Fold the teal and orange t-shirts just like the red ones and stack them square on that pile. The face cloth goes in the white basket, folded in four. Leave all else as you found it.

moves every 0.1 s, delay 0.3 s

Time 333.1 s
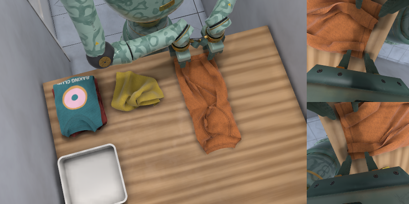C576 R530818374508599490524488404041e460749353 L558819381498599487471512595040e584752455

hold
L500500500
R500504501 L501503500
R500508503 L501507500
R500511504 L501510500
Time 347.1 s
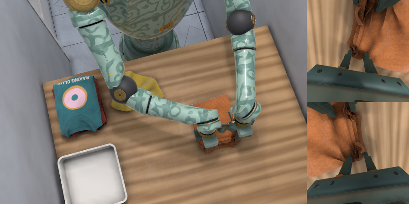C576 R553819291512597481524478405036e478757326 L581819299505598479475522594035e574752381

L500499498499500500500
L500499500
hold
hold
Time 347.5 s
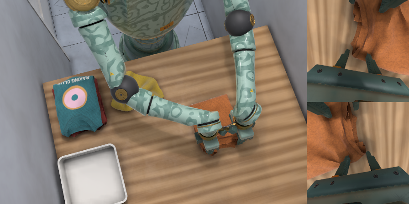C576 R553818288513597477524475406050e479756326 L582818296506597476475525594050e573749380

hold
R499494501 L499495501
R499488501 L500488501
R499480504 L501480503499500499500
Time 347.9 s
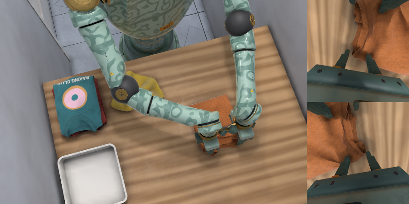C576 R554818288513597477524475406050e479756326 L582818295506597475475525594050e573749380

R498476510499500501500 L505474506498499498500
R495475524 L514472514497497497500
R494479539500500502500 L524474520496495497500
R497488550501500503500 L529481524495493498500
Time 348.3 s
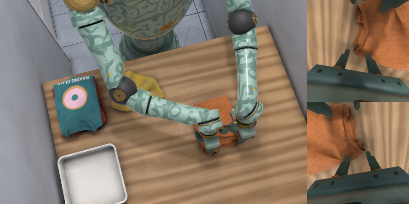C576 R553813289513596477523475406050e478756325 L582812296507596474476526593050e576752382

R503498555501500504500 L529488525494492500500
R508503554502500504500 L526493523495491501500
R510506551502500503500 L523496520495491501500
R511511545502500503500 L518498516495492501500
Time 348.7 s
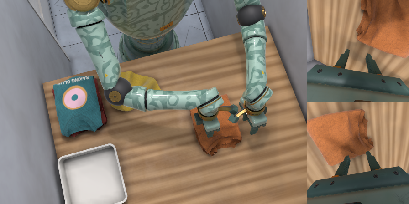C576 R552806302511597477524475406050e474757324 L590804303512595470471533590050e586759392

R510517537 L515499513496493501500
R508518526501500502500 L510500509497494501500
R506515516 L506500505498496501500
R503509508 L502500503499498501500
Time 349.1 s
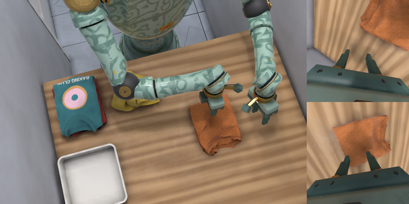C576 R557809324506597479525478406050e480761330 L601802312515592463459539582050e593765402

R501503504501500500500
hold
L500499500
R499501500
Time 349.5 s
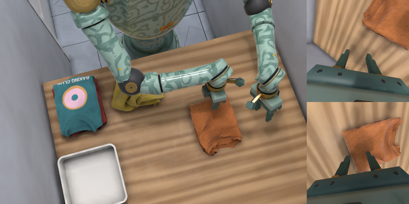C576 R559815330505598479525479406050e484763334 L603802314515591462454541579050e595766406

R499506500
R499512500
R499515500500499500500
R499515500
R499515500
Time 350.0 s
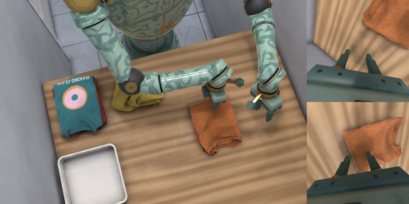C576 R559816331505598480525480405050e484764335 L603802313515591462454541579050e595766406

R499514500
R499508500499499500500
R499503500
hold
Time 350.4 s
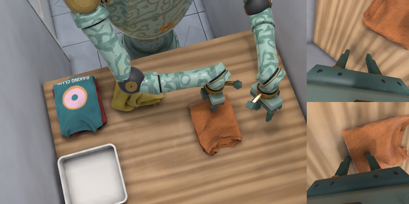C576 R559822330505598480526480406050e483766336 L603802313515591462454541579050e595766406

hold
hold
R500500500
R500502500
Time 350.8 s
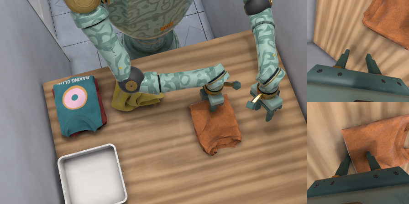C576 R558824330505598480527479406050e483766337 L603802313515591462454541579050e595766406

R500503500
R500502500
R500502500
R500502500
R500503500
R500503500
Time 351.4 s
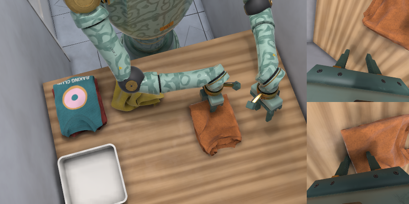C576 R558825330505598480527479406050e483766337 L603802313515591462454541579050e595766406

R500502500
R500502499500500500492
R500502498
R501502497500501500490
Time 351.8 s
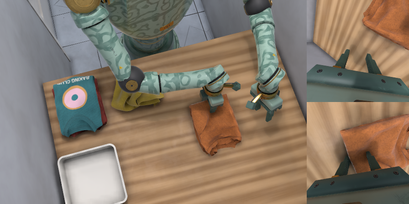C576 R559826330505598480527479406050e483766337 L603802313515591462454541579050e595766406

R501501496
R501500496500500499490
R501500495500500499490
R501500496500500500490
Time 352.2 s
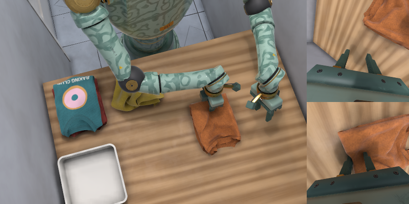C576 R559827329505598480527479406033e484766337 L603802314515591462454541579050e595766406

R501500496
R501501497500500500494
R501501496
R500501496500500500495
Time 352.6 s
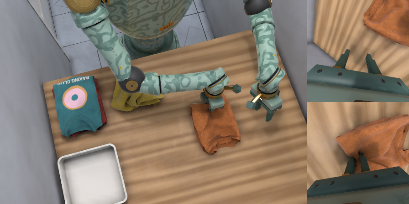C576 R559827328506598480526479406015e484766337 L603802314515591462454541579050e595766406

R500501497500500500495
R500502498
hold
hold
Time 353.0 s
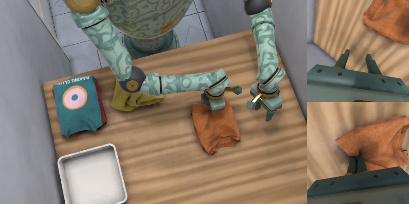C576 R560826326506598480526479406006e484765337 L603802314515591462454541579050e595766406

hold
R499496499
R500490498
R500483497
R501477497
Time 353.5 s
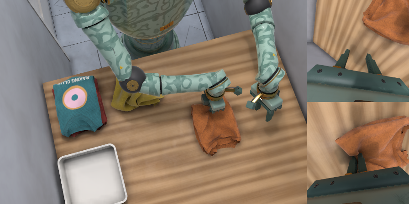C576 R560826326506598480526479406006e484765337 L603802314515591462454541579050e595766406

R501473496500500501500
R501473496
R501474496
R502474495
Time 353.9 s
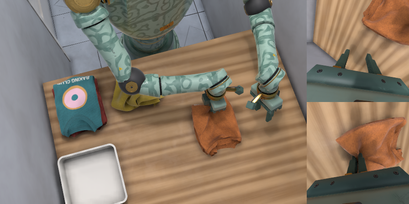C576 R560820325506598480526479406005e484764335 L603802313515591462454541579050e595766406

R502474494501501500500
R502474493
R502475493500501500500
R502475492
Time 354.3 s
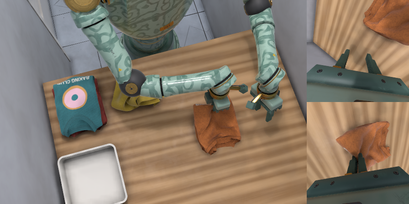C576 R560809323505598480527479406005e485760332 L603802313515591462454541579050e595766406

R502479494
R501485495
R500492498
R500497499
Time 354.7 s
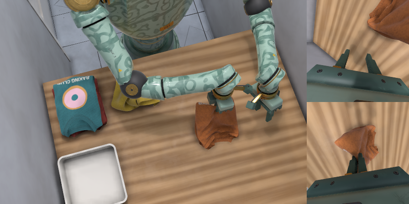C576 R561799319505598480525479406005e487755329 L603802313515591462454541579050e595766406

hold
hold
hold
hold
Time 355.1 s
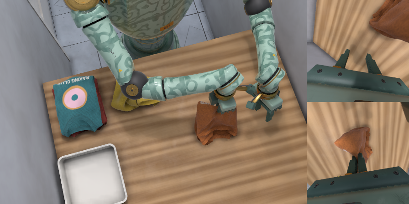C576 R562795318505598480526480406005e487753328 L603802313515591462454541579050e595766406

R499499501 L500499500
R499495500e499493498 L500495500e502494500
R500489500e499485498 L500489500e502487501
R500481500e499477500 L500482501e500480501
R500476501e499473501 L499477501e499476501
R499472501500500499500e499470500 L498472501e499474500
